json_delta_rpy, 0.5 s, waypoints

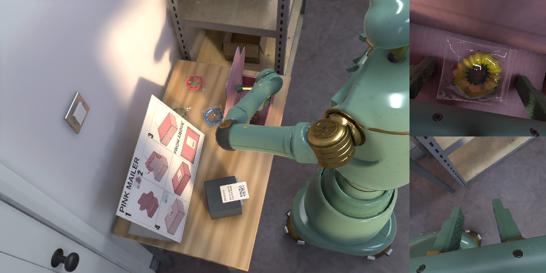R 285 -299 768, 53 3 -85, 11 -99 3, 40. L 470 113 772, 32 18 -93, 48 -88 0, 110. Base. Camera -102 709 2153, 39 -25 -88, -71 -69 -12

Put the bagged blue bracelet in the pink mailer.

{"right": {"position": {"x": -0.2, "y": 0.1, "z": 0.4}}, "left": {"position": {"x": -5.5, "y": -2.3, "z": 31.5}, "rotation": {"roll": 0.0, "pitch": -0.2, "yaw": 0.1}}, "base": {"forward": 0.0, "left": -0.2, "turn_left": 0.0}}
